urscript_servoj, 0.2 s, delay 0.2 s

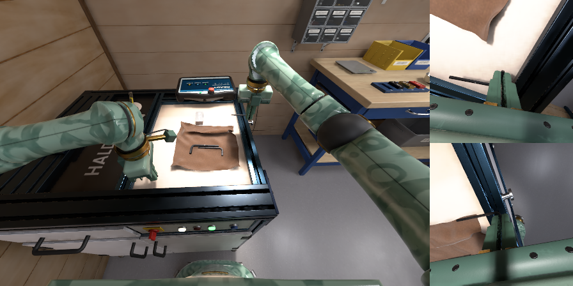R joints 83 11 -53 56 108 -135 89, 626 -138 963, 0 1 -100, -7 -100 -1, 4. L joints 82 50 -76 131 123 -121 44, 374 187 937, 0 0 -100, -97 -24 0, 4. Torso joints 293. Base. Head 0 49. Camera 162 0 1326, 66 0 -75, 0 -100 0
servoj([1.4518, 0.1939, -0.9312, 0.9746, 1.8798, -2.3575, 1.5523]) # right
rq_move(246) # right
servoj([1.4232, 0.8712, -1.3274, 2.2881, 2.1455, -2.1071, 0.7757]) # left
rq_move(245) # left
set_torso([0.293])
set_base([0.000, 0.000, 0.0000])
set_head([0.0004, 0.8501])

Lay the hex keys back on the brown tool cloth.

servoj([1.4515, 0.1943, -0.9313, 0.9758, 1.8805, -2.3578, 1.5532]) # right
rq_move(240) # right
servoj([1.4272, 0.8022, -1.3020, 2.2161, 2.1818, -2.1551, 0.5431]) # left
rq_move(254) # left
set_base([0.000, 0.000, -0.0002])
set_head([0.0020, 0.8507])
